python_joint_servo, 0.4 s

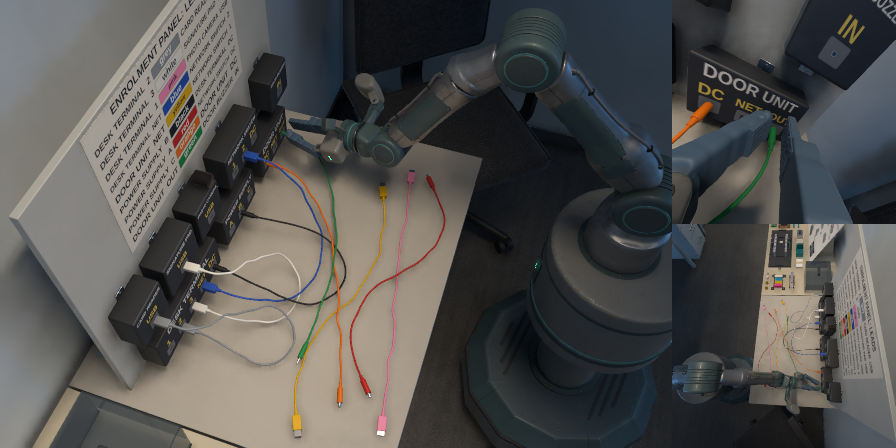R joints -14 39 111 16 -45 159, 765 133 83, 96 4 -28, 10 -97 22, 16. Torso joints 23. Base. Camera 116 1003 1254, 30 -48 -82, -86 -52 -1
arm.servo_j([-0.244, 0.684, 1.934, 0.279, -0.786, 2.769])
arm.gripper.move(0.016)
torso.move(0.023)
base.move(0.000, 0.000, 0.000)

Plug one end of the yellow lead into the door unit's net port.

arm.servo_j([-0.385, 0.573, 2.106, 0.680, -0.913, 2.704])
